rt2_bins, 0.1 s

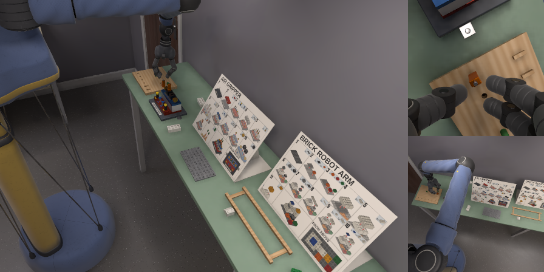R 750 -65 95, -10 4 -99, -67 74 9, 20, tips 0 -22 176, 15 21 178, -15 21 178. Base. Camera -207 -1364 1004, 54 54 -65, 73 -69 4

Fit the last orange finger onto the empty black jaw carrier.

0 128 128 124 128 128 132 220 128 128 128 128 128 128 128 128 128 128 128 128
